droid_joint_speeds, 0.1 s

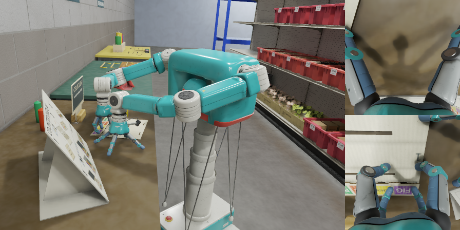R joints 60 42 -52 94 72 -98 54, 477 -190 21, -2 3 -100, 100 7 -2, 66, tips 0 -42 123, 42 0 123, 0 38 122, -40 0 122. L joints 79 7 -70 60 -112 89 -161, 498 -26 -4, 7 7 -100, -66 75 0, 126, tips 0 105 99, 105 0 98, 0 -104 100, -104 0 100. Torso joints 385. Base. Camera 949 862 523, -60 -72 -35, -78 62 5

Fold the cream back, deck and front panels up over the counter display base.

[0.00, 0.00, 0.00, 0.00, 0.00, 0.00, 0.00, 0.49, 0.000, 0.000, 0.000, 0.000, 0.000, 0.000, 0.000, 0.015, 0.011, -0.002, 0.000, 0.011, 0.00, 0.00, 0.00, 0.00, 0.00, 0.00, 0.00, 0.00, 0.000, 0.000, 0.000, 0.000, 0.000, 0.000, 0.000, 0.000, 0.000, 0.000, 0.000, 0.000, 0.000, 0.000, 0.000, 0.00]
